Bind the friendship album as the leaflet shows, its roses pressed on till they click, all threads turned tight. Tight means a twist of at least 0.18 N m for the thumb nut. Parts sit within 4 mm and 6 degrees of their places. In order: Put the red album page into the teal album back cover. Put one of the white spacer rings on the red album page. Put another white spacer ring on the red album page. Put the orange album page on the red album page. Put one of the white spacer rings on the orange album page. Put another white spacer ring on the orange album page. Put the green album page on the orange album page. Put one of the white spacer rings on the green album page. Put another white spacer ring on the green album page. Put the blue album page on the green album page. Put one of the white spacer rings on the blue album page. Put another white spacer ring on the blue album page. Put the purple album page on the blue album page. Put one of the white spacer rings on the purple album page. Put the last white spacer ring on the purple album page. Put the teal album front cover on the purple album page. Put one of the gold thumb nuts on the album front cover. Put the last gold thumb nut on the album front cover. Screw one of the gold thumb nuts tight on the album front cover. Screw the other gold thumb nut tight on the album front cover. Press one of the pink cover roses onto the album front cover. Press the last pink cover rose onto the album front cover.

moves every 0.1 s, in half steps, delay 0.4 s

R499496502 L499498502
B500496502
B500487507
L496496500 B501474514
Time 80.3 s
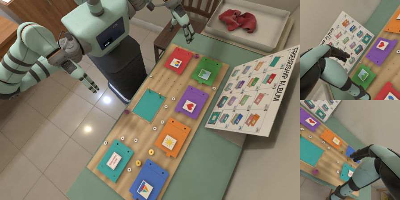C568 R424615316500600500570500429081t513490603i518589604m503590605e345603309 L518618367500600500430500571081t513510603i518411604m503410605e534598447

B502462520
R489502491 B503452524
B503445528
B503441531
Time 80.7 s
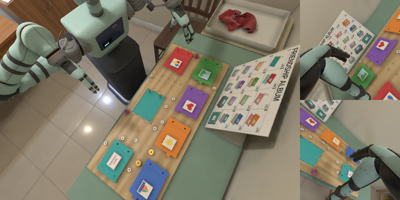C568 R424614314499600500572500430081t513490603i518589604m503590605e344603306 L517618367500600500429500570081t513510603i518411604m503410605e532598446

B504439532
B504440531
B503444529
B502451526
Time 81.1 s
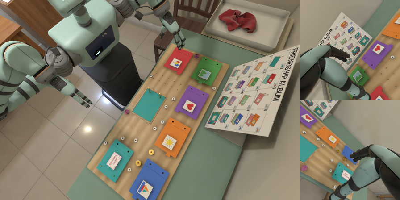C568 R418615298500600500577500436081t513490603i518589604m503590605e340603287 L506618358500600500423500564081t513510603i518411604m503410605e517597440

B502461520
B501473514
B501485508
hold
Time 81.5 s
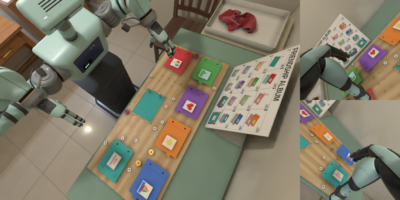C568 R413615280500600501583500444081t513490603i518589604m503590605e337603262 L495618348500600500417500556081t513510603i518411604m503410605e499598431

hold
hold
hold
hold
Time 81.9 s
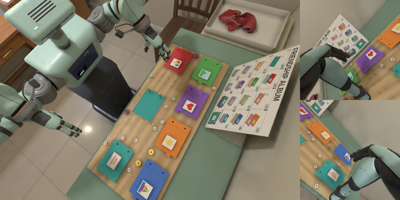C568 R412615273500600500585500447081t513490603i518589604m503590605e337603249 L491618344500600500415500553081t513510603i518411604m503410605e490598427

hold
hold
hold
hold
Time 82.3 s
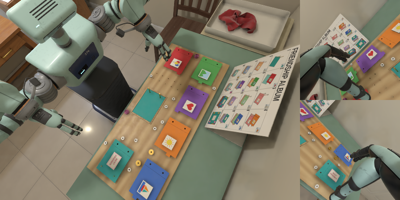C568 R412615274500600500585500447081t513490603i518589604m503590605e336603249 L492618345500600500415500553081t513510603i518411604m503410605e490597426

hold
R496494502 L496494502
Re515512495 Le503506495
Re524524491 Le505514491
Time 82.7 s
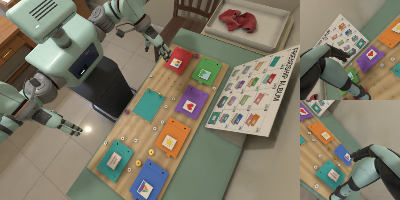C568 R413615274500600500585500447081t513490603i518589604m503590605e336603249 L492618345500600500415500553081t513510603i518411604m503410605e490598426

Re529530489 Le506520490
R502496501e531528490 L502496501e506518490
R499498502e528524491 L499496502e505518491
R496498502e519518495 L496496502e504514493
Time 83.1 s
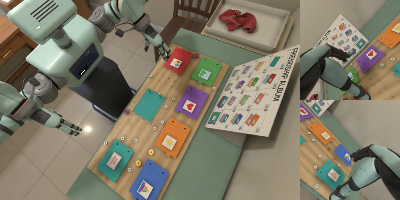C568 R412614274500600500585500447081t513490603i518589604m503590605e337604249 L491618345500600500415500553081t513510603i518411604m503410605e490598426

hold
hold
hold
hold
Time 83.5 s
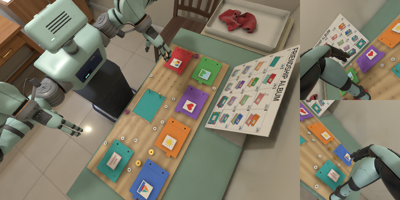C568 R413615274500600500585500447081t513490603i518589604m503590605e343610247 L492618345500600500416500553081t513510603i518411604m503410605e491602424

hold
R502498501
R513504498502500501500
R539522492506498501500e522504494
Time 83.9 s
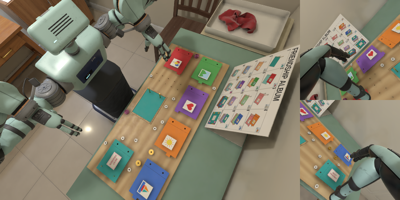C568 R412615274500600500585500447081t513490603i518589604m503590605e343610247 L492618345500600500415500553081t513510603i518411604m503410605e491602424

R572544483509496500500e530506492
R597566475509492500500e541510489
R608586467503488499500e542514487
R603594464496486495500e543516490
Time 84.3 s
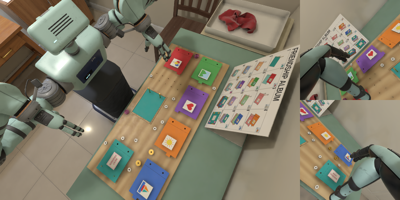C568 R415616273499600502585502447081t513490603i518589604m503590605e344611247 L492618345500600500415500553081t513510603i518411604m503410605e491602424

R584586470491486492500e534514492
R556566479490486494500e525514493
R528536488493492496500e514508496
hold
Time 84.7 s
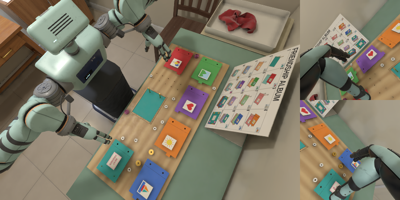C568 R437633267497600506588505453081t513489603i518589604m503590605e352612244 L492618345500600500415500553081t513510603i518411604m503410605e491602424

hold
hold
hold
hold
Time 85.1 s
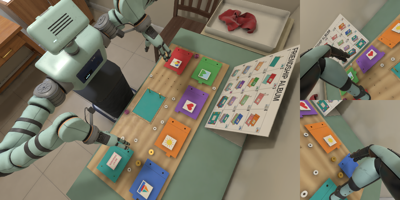C568 R447645262499600500591501460081t513489603i518589604m503590605e358615243 L492618345500600500415500553081t513510603i518411604m503410605e491602424

R498494503
hold
hold
hold
L500498504
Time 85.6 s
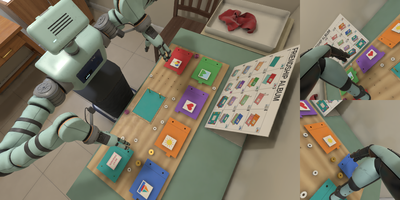C568 R447645262500600500591500460081t513489603i518589604m503590605e358615243 L492618345500600500415500553081t513510603i518411604m503410605e491602424

L513510514500502504500
L539532533501504510500e505530544
L565554560499508513500e496540580
L583570584496510511500e483548607
L589578602495512504500e468548613
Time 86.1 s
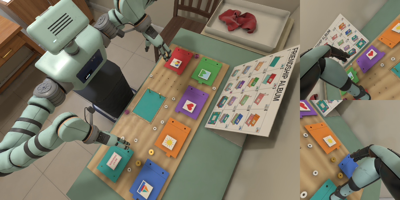C568 R447645262500600500591500460081t513489603i518589604m503590605e358614243 L492618345499600500416499554081t513510603i518411604m503410605e491602425

L584572612498512496500e452536608
L569558609500510488500e442518594
L551540589502508485500
L529522558502506488500
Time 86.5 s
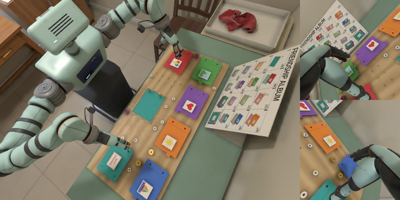C568 R447645262500600500591500460081t513489603i518589604m503590605e358615243 L510635363491600499420493560081t513510603i518411604m503410605e487613448

L511508525
L501500505
hold
hold
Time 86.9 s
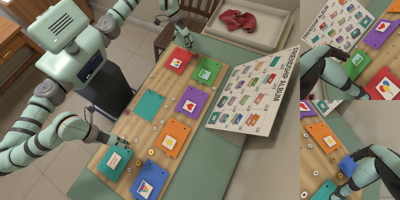C568 R447645262500600500591500460081t513489603i518589604m503590605e358615243 L522644381499600499424499565081t513510603i518411604m503410605e478615463

hold
hold
L496496500
L496494500
hold
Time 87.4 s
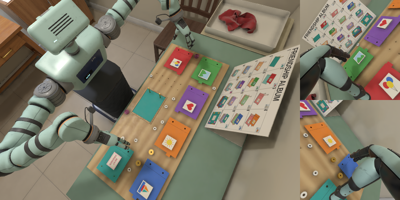C568 R447645262500600500591500460081t513489603i518589604m503590605e358615243 L523645383500600500424500565081t513510603i518411604m503410605e475615465

hold
L497496501
Rm500498500
Ri498500500m500484499
Ri496500500m500463488
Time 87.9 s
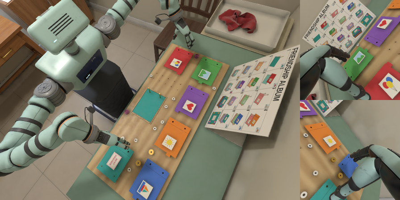C568 R447645262500600500591500460081t513489603i518589604m503590605e358615243 L523645383500600500424500565081t513510603i518411604m503410605e475614465

Ri496500500m501453468
Ri497500500m502463463
Rm502482472
Rm501495487
Rm500498494
Rm500500495 Lm500501500
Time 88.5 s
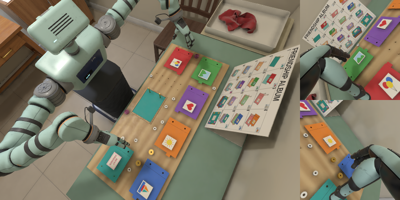C568 R447645262500600500591500460069t513490603i515589604m504554594e358615243 L523645383500600500424500565081t513510603i518411604m503410605e475614465

R501510503500496500500t500506501i500495501m500500497 L496508502500498500500t500494501i500506501m500506500
R505532503500494500500t500509500i499490498 L494528503500494500500t500489501i500511501m500511500
R510556503498492499500t500512495i500488495 L491548504500494500500t500488503i500508502m500506500
R513578505498492499500t500513488i500487487 L489566503500494500500t500498500i500501500m500501500
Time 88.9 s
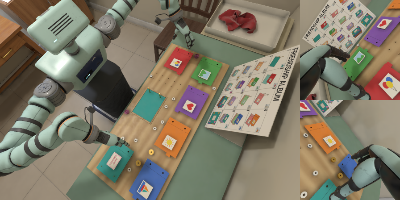C568 R447645262500600500591500460061t513489603i513589604m505536566e358615243 L523645383500600500424500565081t513510603i518411604m503410605e475614465

R517588507500492500500t500512487i500489488 L488576505500492500500t500498500i500502500m500503500
R517592507501492498500t500511490i500490492 L487580506500492500500t500487500i500509500m500506500
R515590506501492498500t501511495i501490497 L487578506500492500500t500502499i500500499m500502500
R513582505500492500500t501510499i501495500 L486570504500492500500t500498500i500501500m500502500
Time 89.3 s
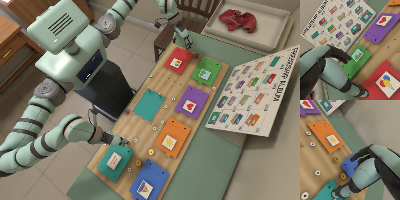C568 R449652263500600500593500463047t513498603i513578603m505536563e358617242 L522651383500600500422500563069t513501605i518420606m503419605e474615466

R511566504498492499500t501504500i501495500 L489556503500494500500t500505499i500497499m500499500
R507546504499492497500t500501500i500496500e514522499 L494538503501494498500
R501524503i500497500 L494520503501494498500i500499500
R499506502500498500500t500501500 L496506502
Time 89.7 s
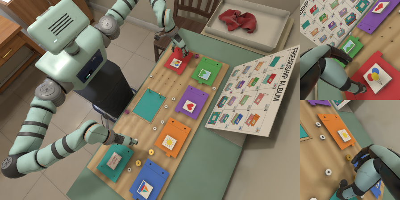C568 R453673264500600500595500469025t513513591i513565591m505536563e362626240 L520669384500600500418500558058t513494606i518425606m504422605e474617467

hold
Rt500504499i501495499m500500499
Rt500502500i500499500
Rt500504499i500496499
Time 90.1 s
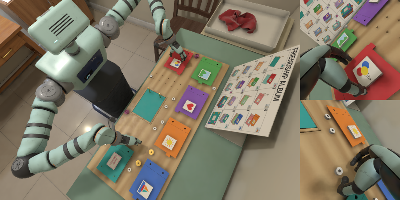C568 R455685264500600500597500474018t514517591i514559591m505536563e364631240 L518679385500600500416500554064t513499605i518422605m504422605e475619467

Rt500500501i499502500
R497496498t500499500i500502500m500500501
hold
Rt500499500
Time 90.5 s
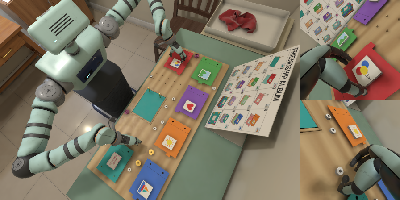C568 R455685265500600500597500475014t514520590i514556591m505536562e365631240 L518680385500600500416500554065t513499605i518422606m504422605e475619467

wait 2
L500510500
L502524501
L502528501
L500526500499500502500
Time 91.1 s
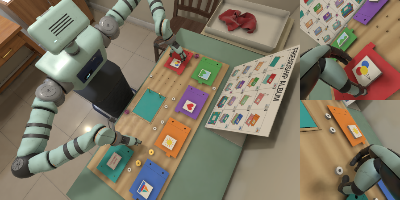C568 R455685264500600500597500475015t514520591i514558591m505536563e364631240 L518680385500600500416500554065t513499605i518422606m504422605e475619467

L499518502
L497510501
hold
hold
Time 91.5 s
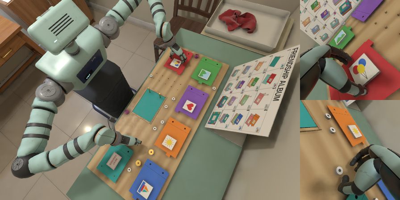C568 R455685264500600500597500475015t514520591i514558591m505536563e364631240 L519684385500600500416500554065t513499605i518422606m504422605e476620466

Lm500501501
hold
hold
hold
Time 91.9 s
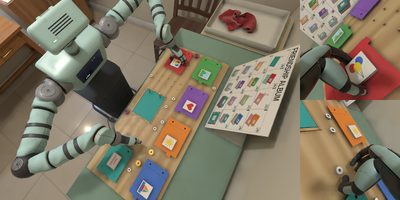C568 R455684264500600500597500475015t514520591i514558591m505536563e364631240 L519687385500600500416500554065t513499605i518422606m503421605e477621466

L499500502t500497500i500502500m500504501
Lt500495500i500504500m500506501
Lm500505500
Lt500495500i500504500m500505500
Lt500495500i500504500m500505500
Li500504500m500505500
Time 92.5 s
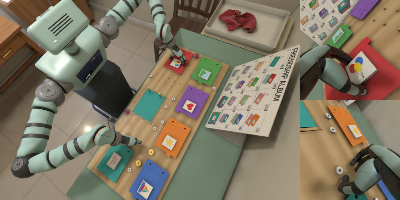C568 R455685264500600500597500475015t514520591i514558591m505536563e364631240 L519687385500600500416500554064t513498605i518422606m503422605e477621466

Lt500499500i500504500m500505500
Lt500501500i500499500m500505500
Lm500505500
R499498502 Lm500505500
hold
Lt500493500i500504500m500502500
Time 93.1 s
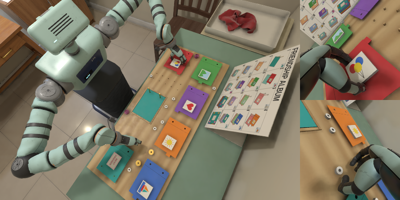C568 R455685264500600500597500475015t514520591i514558591m505536563e364631240 L519687385500600500416500554055t513494604i518427605m503426605e477621466

Lt500486500i500509500m500504500
Lt501480498i500512499m500506499
L496498500t501482498
L491484495t501482498i500512499m500508499
L487466486
L470456467
L455456446
L449464436e541510457
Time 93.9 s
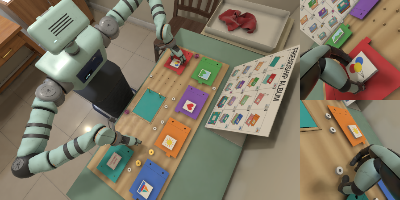C568 R455685264500600500597500475015t514520591i514558591m505536563e364631240 L519686384500600500416500554051t513492605i518428605m503428605e477621466

L445470432e546508443
L443472431
L444474433
L448474438500498500500
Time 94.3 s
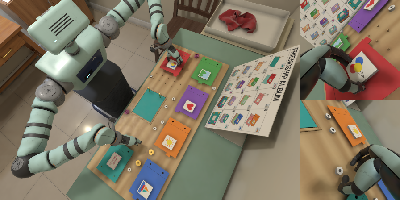C568 R455685264500600500597500475015t514520591i514558591m505536563e364631240 L512678376500600500415500553051t513492605i518429605m503428605e480621463

L453478446
L464482459
L475486472
L487492486
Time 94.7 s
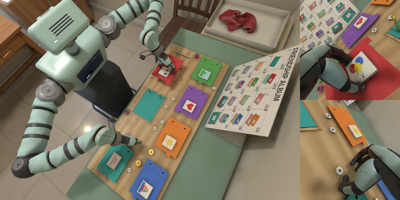C568 R455685264500600500597500475015t514520591i514558591m505536563e364631240 L500672360500600500415500553051t513492605i518429605m503428605e490623450

hold
hold
hold
hold
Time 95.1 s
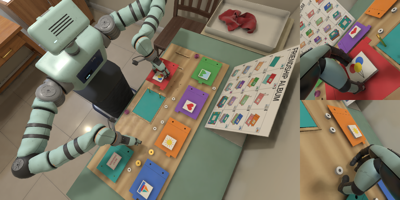C568 R455685264500600500597500475015t514520591i514558591m505536563e364631240 L493669352500600500415500553051t513492605i518429605m503428605e495622437

hold
L499498502
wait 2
R502512504 L488498481
R508526507 L475498458
R507530504 L467496440
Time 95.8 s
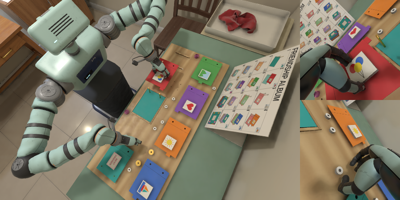C568 R455685264500600500597500475015t514520591i514558591m505536563e364631240 L493670352500600500415500553051t513492605i518429605m503428605e495622436

R501528503 L460496429501502498500
R499520502 L457496425
R499510502 L457496425
L457498425
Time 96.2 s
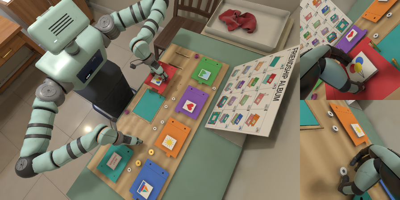C568 R456689265500600500597500475015t514520591i514559591m505536563e366633240 L489670346499600500415499553051t513492605i518429605m503428605e497622430

L457498425500500500500
R499502502 L461498427
Ri499500501 L463500435
L475504456
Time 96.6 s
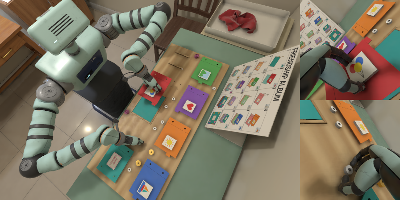C568 R456693265500600500597500475015t514520590i514559591m505536563e367636240 L480670329500600501415500553051t513492605i518429605m503428605e498620408

L488506477498502499500
L497508494
Ri499500502 L500506500
L502504501
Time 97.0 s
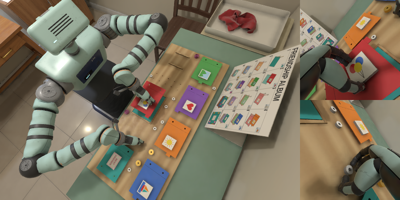C568 R456693265500600500597500475015t514520590i514559591m505536563e367636240 L472670313500600502415499553051t513492605i518429605m503428605e494619389

hold
Ri500501502 L500500504
L497500505
L496500502
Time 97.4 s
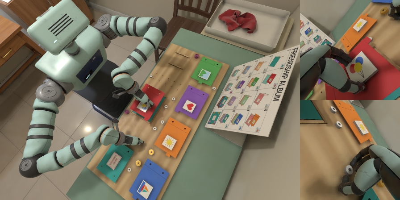C568 R456693265500600500597500475015t514520590i514558591m505536563e367636240 L471672311501600501416500554051t513492605i518429605m503428605e493620385

Ri499502502
L500502500
L500504500
L499502502
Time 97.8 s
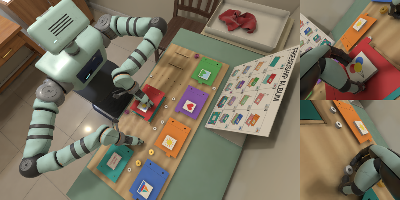C568 R457693265501600500597499475015t514520590i514558591m505536563e367636240 L471673311501600501416500554051t513492605i518429605m503428605e493621385

hold
hold
hold
Le495474501
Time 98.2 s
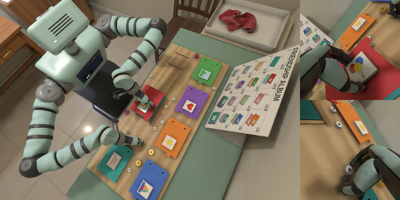C568 R457693265501600500597499475015t514520590i514558591m505536563e367636240 L471674311501600501416500554051t513492605i518429605m503428605e493622385

Ri499503502 Le484440500
Le476426498
Le472430493
Le466432492
Le469444494
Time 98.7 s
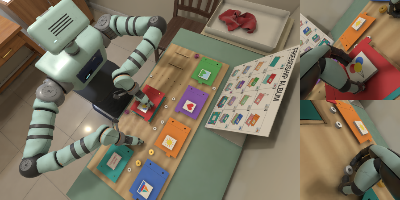C568 R457693265501600500597499475015t514520591i514558591m505536563e367636240 L471675311501600501416500554051t513492605i518429605m503428605e492619385

hold
hold
hold
L502502501
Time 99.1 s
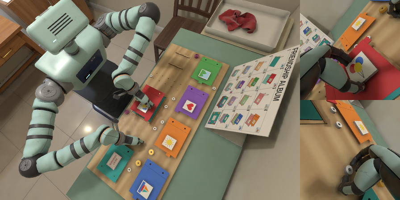C568 R456693265501600500597499475015t514520591i514559591m505536563e367636240 L471674311501600501416500554051t513492605i518429605m503428605e486603384

L502504501497500501500t501485498i499510499m501507499
L498504503t501486499m501506500
L497504505t501487499i499509500
R499500502 L498502503i499508500m500505500
